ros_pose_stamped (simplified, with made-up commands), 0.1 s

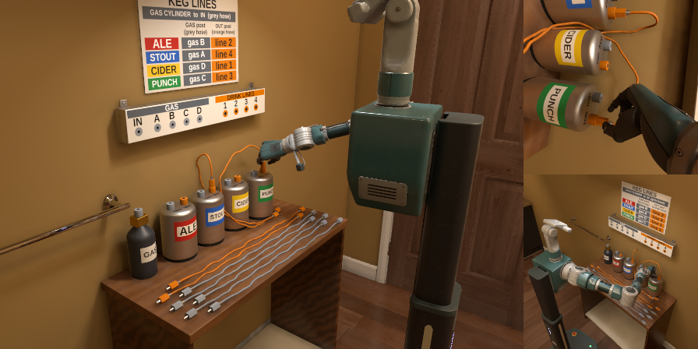R 622 -450 234, 54 -56 -62, 75 66 5, 11, tips 14 29 123, 15 67 125, 7 45 66, -11 44 57, -23 42 52. Base. Camera -152 961 727, 46 -83 -32, -87 -49 1
pose: {position: {x: 0.6217, y: -0.4503, z: 0.2340}, orientation: {x: 0.381, y: 0.816, z: -0.156, w: 0.406}}
gripper: {position: 0.0114}
thumb: {thumb_x: 0.0138, thumb_y: 0.0294, thumb_z: 0.1233}
index: {index_x: 0.0150, index_y: 0.0671, index_z: 0.1253}
middle: {middle_x: 0.0069, middle_y: 0.0447, middle_z: 0.0656}
ring: {ring_x: -0.0106, ring_y: 0.0435, ring_z: 0.0566}
little: {little_x: -0.0227, little_y: 0.0417, little_z: 0.0524}
base: {forward: 0.0000, left: 0.0000, turn_left: 0.000}

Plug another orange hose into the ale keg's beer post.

pose: {position: {x: 0.5975, y: -0.4140, z: 0.2371}, orientation: {x: 0.409, y: 0.822, z: -0.140, w: 0.372}}
gripper: {position: 0.0122}
thumb: {thumb_x: 0.0143, thumb_y: 0.0279, thumb_z: 0.1238}
index: {index_x: 0.0151, index_y: 0.0660, index_z: 0.1257}
middle: {middle_x: 0.0059, middle_y: 0.0448, middle_z: 0.0694}
ring: {ring_x: -0.0101, ring_y: 0.0413, ring_z: 0.0622}
little: {little_x: -0.0216, little_y: 0.0398, little_z: 0.0567}
